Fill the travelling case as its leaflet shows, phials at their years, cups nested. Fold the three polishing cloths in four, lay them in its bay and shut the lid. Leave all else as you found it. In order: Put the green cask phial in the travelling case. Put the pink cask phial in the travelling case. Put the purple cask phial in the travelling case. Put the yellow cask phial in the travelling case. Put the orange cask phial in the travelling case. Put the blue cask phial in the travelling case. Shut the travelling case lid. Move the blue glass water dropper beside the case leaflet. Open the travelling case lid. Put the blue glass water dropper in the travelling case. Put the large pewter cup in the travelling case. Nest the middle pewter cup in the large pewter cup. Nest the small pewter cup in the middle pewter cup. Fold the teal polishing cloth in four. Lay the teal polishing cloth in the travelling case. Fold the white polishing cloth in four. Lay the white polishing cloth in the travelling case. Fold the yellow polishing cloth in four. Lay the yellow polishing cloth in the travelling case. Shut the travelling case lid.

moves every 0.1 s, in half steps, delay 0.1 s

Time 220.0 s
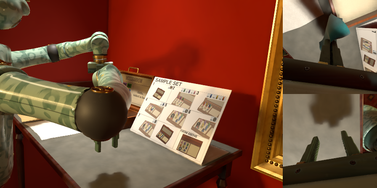C511 R478577420500600500423500436050e485527348 L457549517505600503599495514003e389509544

L512500559503470497500
L518500558503472497500
L527500561504472493500
L534502562504474490500
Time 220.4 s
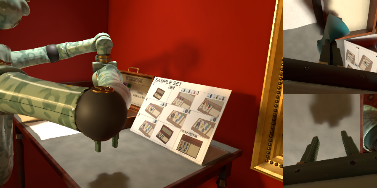C511 R478577420500600500423500436050e485527348 L460549528506600505594492533003e388509545

L542502564505474488500
L548504566505476488500
L551504566505476488500
L548504561505478488500
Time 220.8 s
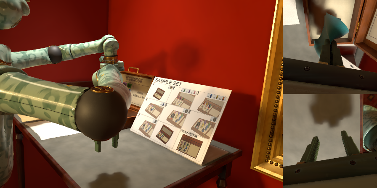C511 R478577420500600500423500436050e485527348 L469550542512599510585484550003e391510543

L542504553505480488500
L534504546505484491500
L526502534504488493500
L518500521502492494500
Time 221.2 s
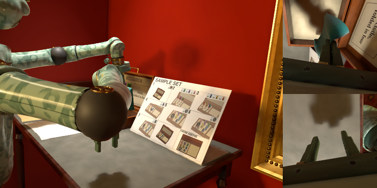C511 R478577420500600500423500436050e485527348 L478551553517598514577478561003e397512538

L509498511
hold
hold
L500498500
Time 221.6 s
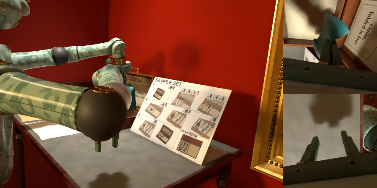C511 R478577420500600500423500436050e485527348 L480551555518597515575476562003e399512536

hold
hold
hold
hold
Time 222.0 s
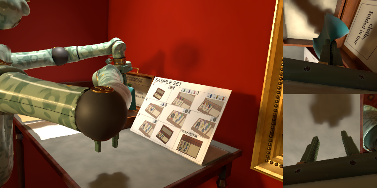C511 R478577420500600500423500436050e485527348 L480551556519597515575476562003e399512536

hold
hold
hold
hold
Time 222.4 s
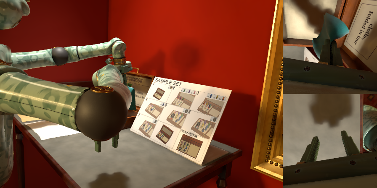C511 R478577420500600500423500436050e485527348 L480551556519597515575476562003e399512536

hold
hold
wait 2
L502504501503498497500
L503510505505498494500
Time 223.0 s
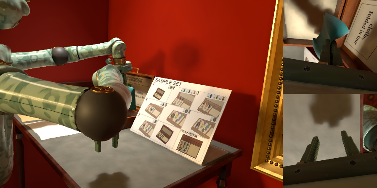C511 R478577420500600500423500436050e485527348 L480551556519597515575476562003e399512536

L506516511507500492500
L508518515508500491500
L511522515511500488500
L512528516512500486500
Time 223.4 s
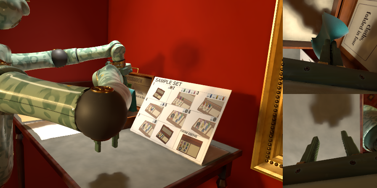C511 R478577420500600500423500436050e485527348 L481554558523595520573469561003e398515538

L514530515512500484500
L511532512512500484500
L508532507511500488500
L503532503508500491500
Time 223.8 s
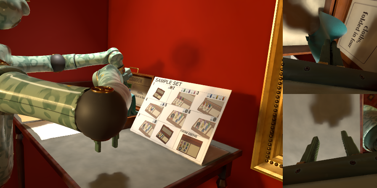C511 R478577420500600500423500436050e485527348 L484561561534590528569456558003e394522542

L498532499505500494500e485518511
L495530496504500495500e486512509
L495522496
L495516496
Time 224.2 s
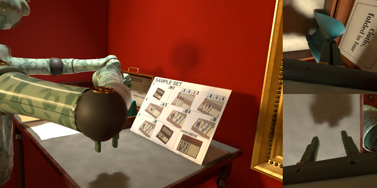C511 R478577420500600500423500436050e485527348 L484569561538587532566450556003e391526544

L496510499
hold
L498498499
hold
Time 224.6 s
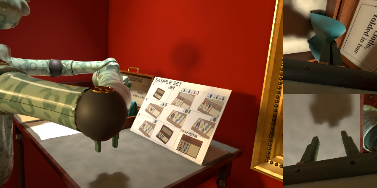C511 R478577420500600500423500436050e485527348 L484570560538587532566450556003e390527544

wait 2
L494500495
L488502489
L479504484
L475504480
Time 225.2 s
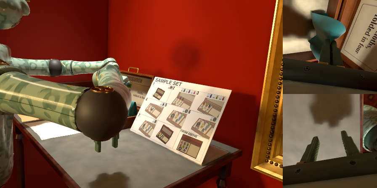C511 R478577420500600500423500436050e485527348 L483571559538587532566450556003e389528545

L471506475
L468510472
L467514474499500502500
L468518472497500503500
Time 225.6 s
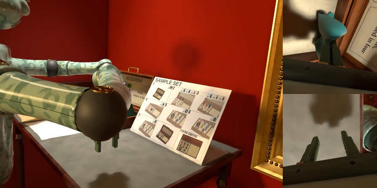C511 R478577420500600500423500436050e485527348 L477572554538586532566450556003e384529548

L470522474496500505500
L471524475496500505500
L472526478496500505500
L473530479495500506500
